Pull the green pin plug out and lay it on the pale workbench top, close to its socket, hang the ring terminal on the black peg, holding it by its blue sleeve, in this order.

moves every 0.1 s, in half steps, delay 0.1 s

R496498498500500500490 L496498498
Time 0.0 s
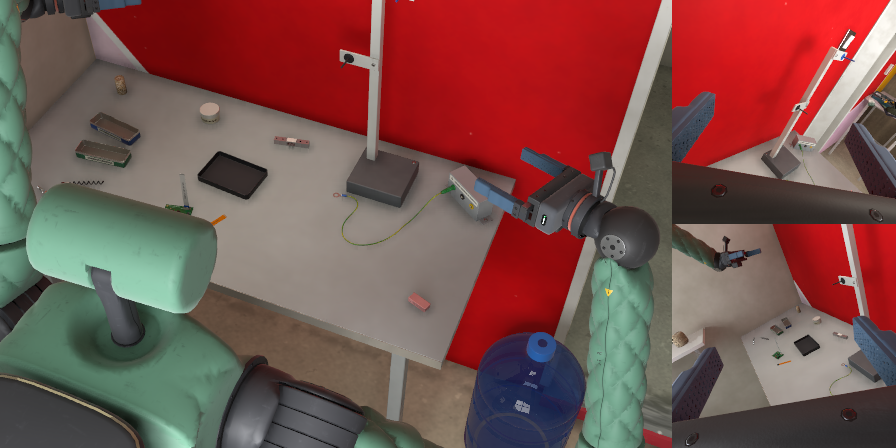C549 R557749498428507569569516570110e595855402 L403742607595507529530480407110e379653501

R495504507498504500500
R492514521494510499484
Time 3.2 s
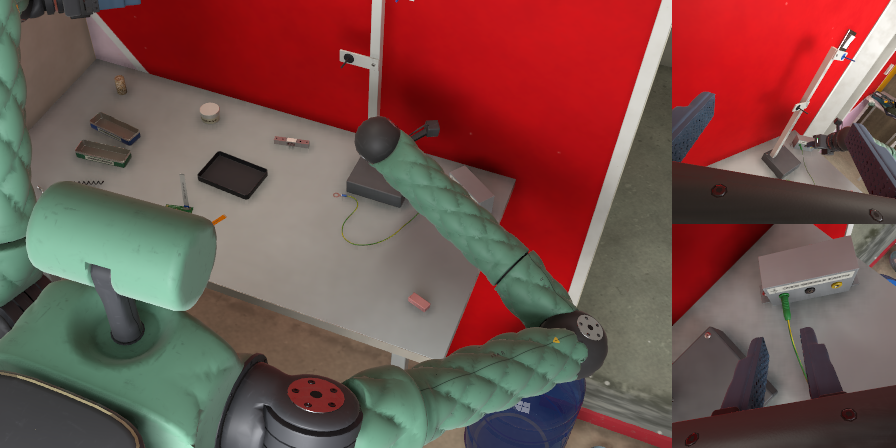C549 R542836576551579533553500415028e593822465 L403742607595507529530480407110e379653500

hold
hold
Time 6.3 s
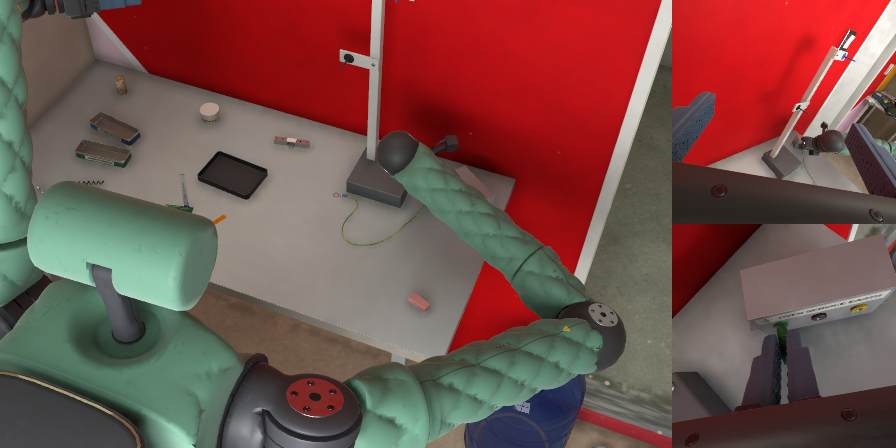C549 R553851583552579532552500414007e598813463 L403742608595507529530480407110e379653500

R466504479
R474512484
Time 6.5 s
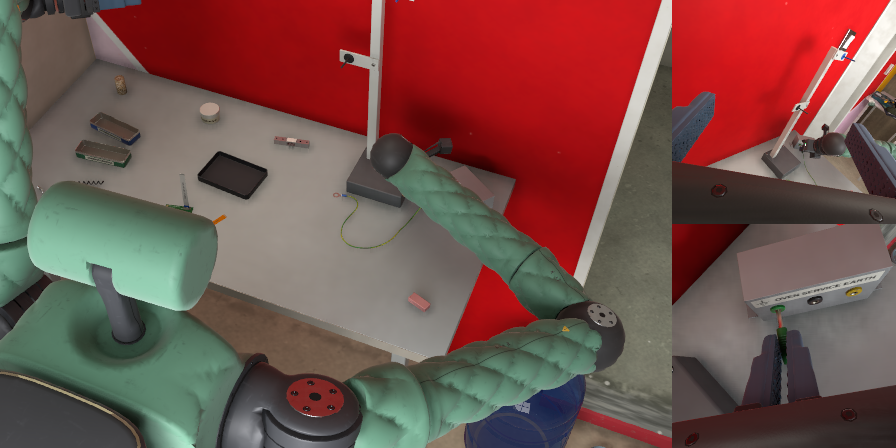C549 R549851580552579532552500414007e598813463 L403742607595507529530480407110e379653500

R485522489
R493526495
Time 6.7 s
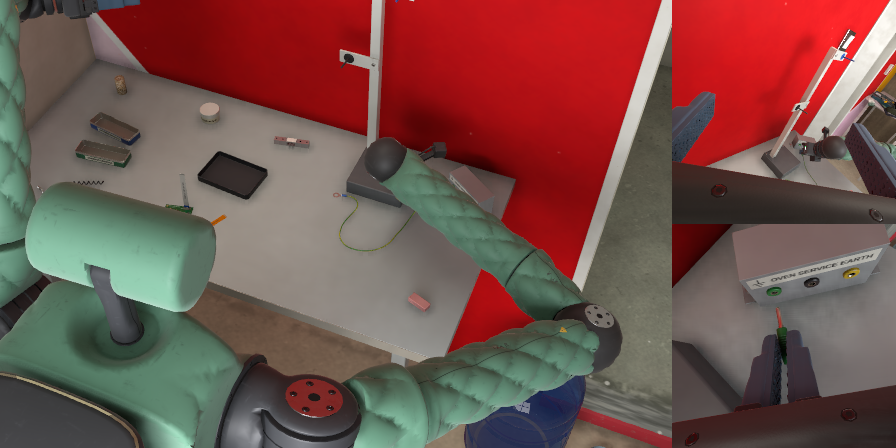C549 R547853579552580531552500414007e597814463 L402742607595507529530480407110e379653500

R496522496
R498510498
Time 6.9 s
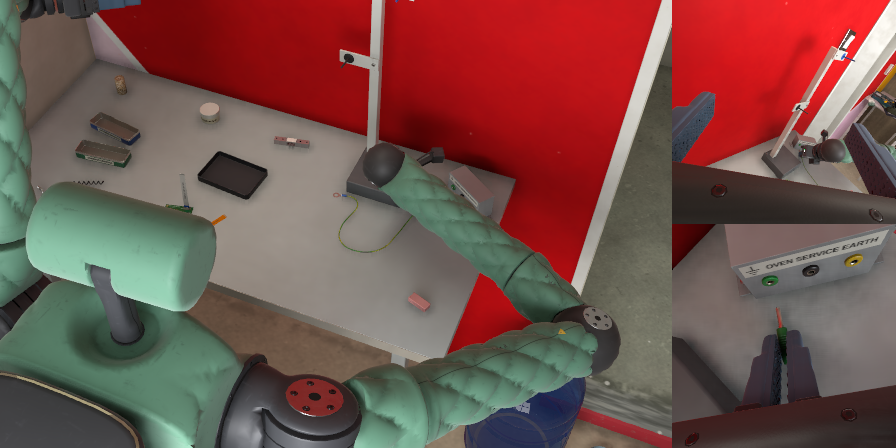C549 R546857579552580531552500414007e596817463 L403742608595507529530480407110e379653500

R500502498
R500498498
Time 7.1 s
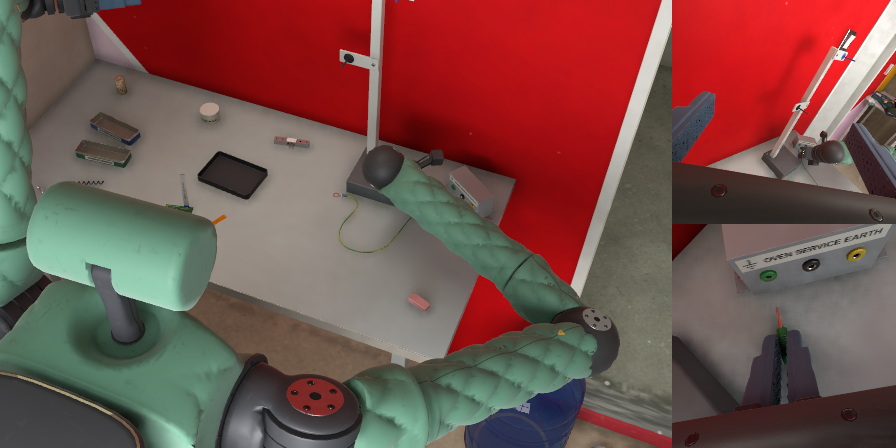C549 R546857579552580531552500414007e596817463 L403742608595507529530480407110e379653500

hold
hold
R500498498500500500513
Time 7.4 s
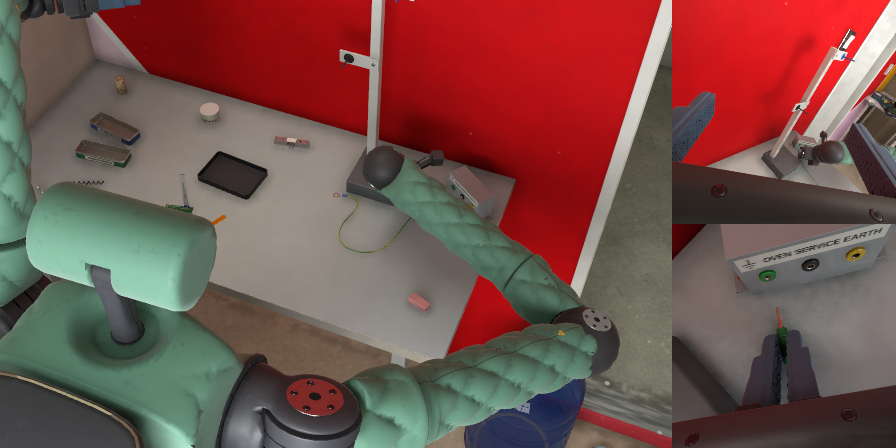C549 R546857579552580531552500414007e596817463 L403742607595507529530480407110e379653500

hold
hold
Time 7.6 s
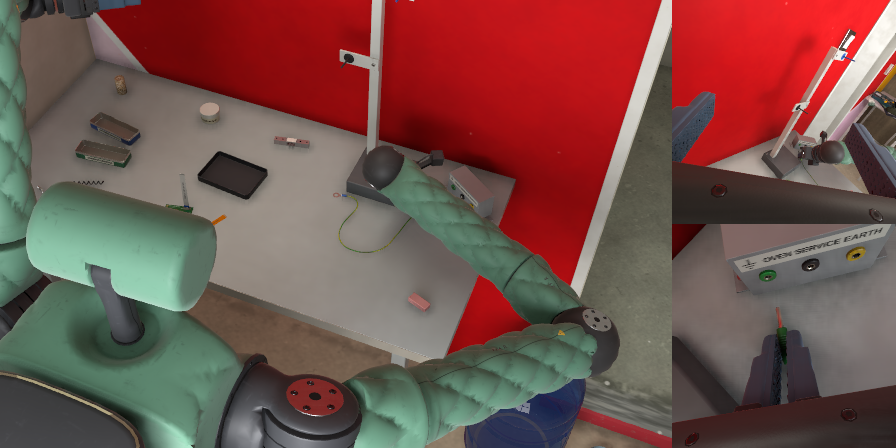C549 R546857579552580531552500414013e596817463 L403742607595507529530480407110e379653500

hold
R498496498
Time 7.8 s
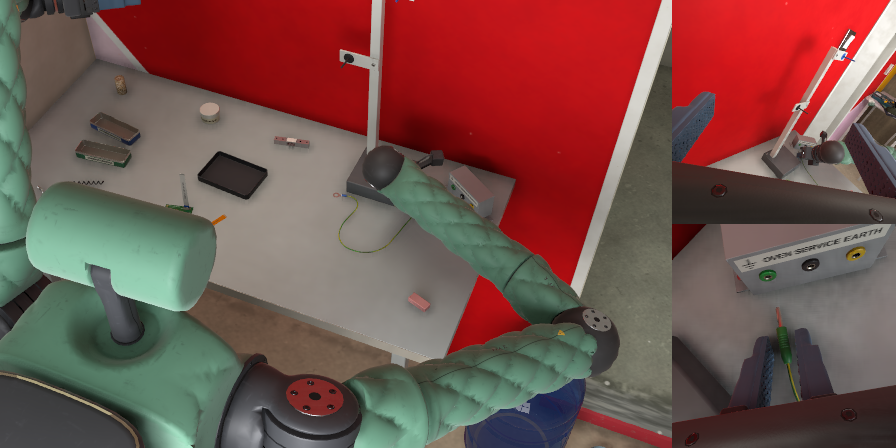C549 R546857579552580531552500414020e596817463 L403742607595507529530480407110e379653500

R496488498
R494476497500496500500
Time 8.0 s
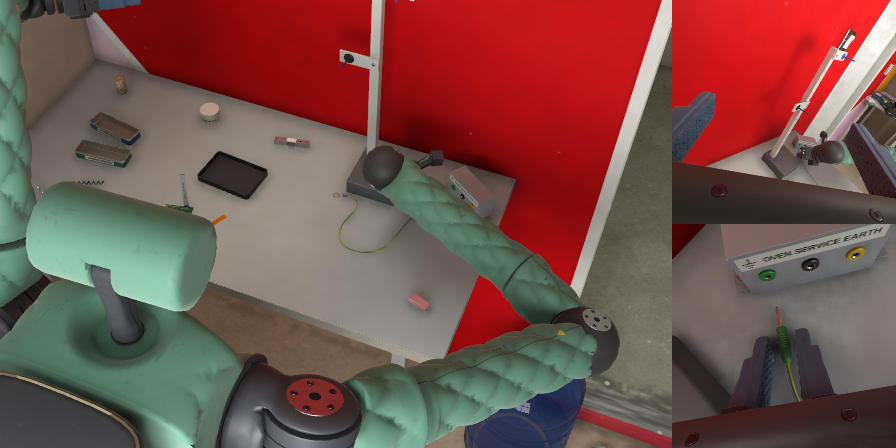C549 R546857579552580531552500414020e596817463 L403742607595507529530480407110e379653500

R492468497500490500500
R490466497500484500500
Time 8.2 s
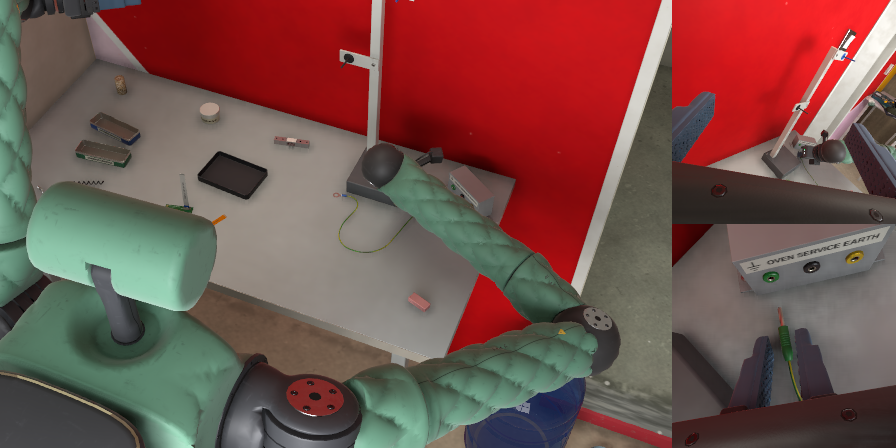C549 R545855578551580532553500415020e597816463 L403742608595507529530480407110e379653500

R488468501500478500500
R486470503500470500500
